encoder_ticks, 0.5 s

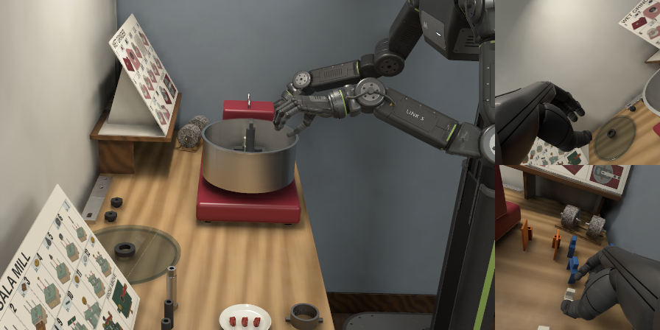R joints 6 28 6 58 66 -38 -20, 488 -407 55, 11 40 -91, 96 -27 0, 21, tips 12 16 104, 13 62 105, 6 36 62, -8 33 55, -18 32 50. L joints -9 27 -10 125 -9 -43 34, 500 229 302, 57 0 -82, -82 0 -57, 22, tips 12 -22 104, 18 -57 106, 3 -57 106, -11 -58 102, -23 -59 92. Torso joints 922. Base. Camera 639 1555 795, -4 -91 -40, -100 2 5
2116,2362,2117,2703,2800,1618,1821,21,12,16,104,13,62,105,6,36,62,-8,33,55,-18,32,50,1941,2357,1936,3473,1948,1557,2440,22,12,-22,104,18,-57,106,3,-57,106,-11,-58,102,-23,-59,92,922,0,0,2048

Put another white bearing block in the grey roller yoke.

2164,2341,2121,2586,2858,1643,1703,11,13,22,105,13,54,105,6,37,62,-8,34,55,-18,32,51,1940,2357,1936,3474,1948,1557,2440,22,13,-22,104,18,-56,106,3,-57,106,-11,-58,102,-23,-59,92,922,0,0,2048
